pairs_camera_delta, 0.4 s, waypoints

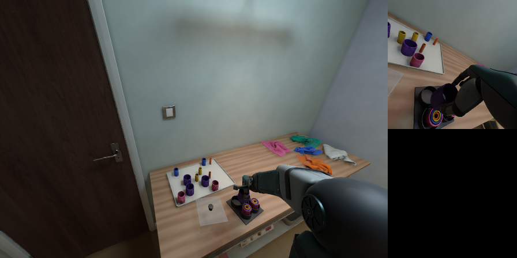R 269 336 688, 0 89 46, 24 -45 86, 32, tips 15 14 124, 15 77 125, 6 45 63. Base. Camera 1530, 0 -90 -44

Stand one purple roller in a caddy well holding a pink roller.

position x=+17 y=+14 z=-27 rotation rx=-0.5 ry=+2.2 rz=+1.1 grip=-15 thumb thumb_x=+0 thumb_y=+11 thumb_z=-1 index index_x=+1 index_y=-10 index_z=-1 middle middle_x=+0 middle_y=+0 middle_z=+0 | base forward=+0 left=+0 turn_left=+0.0
